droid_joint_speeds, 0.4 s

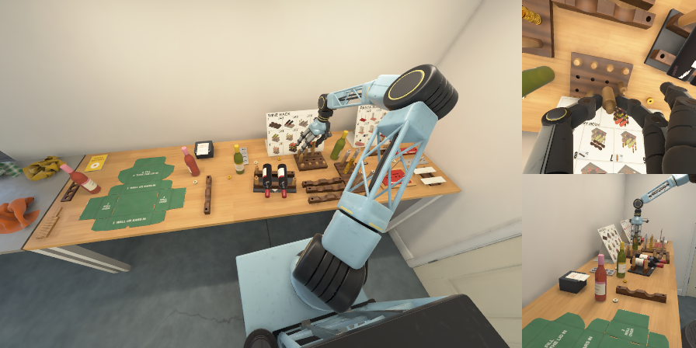R joints 51 53 40 86 -35 56 -95, 742 -329 187, 0 4 -100, -5 100 4, 17, tips 0 -22 175, 30 94 176, 0 19 177, -30 95 176. Torso joints 577. Base. Camera 14 185 923, 61 -14 -78, -23 -97 0

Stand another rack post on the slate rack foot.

[-0.07, -0.27, -0.11, 0.39, 0.19, -0.27, 0.75, 0.98, 0.000, 0.000, 0.000, 0.000, 0.000, 0.000, 0.000, 0.000, 0.000, 0.000, 0.000, 0.000, 0.000, 0.000, 0.000, 0.000]
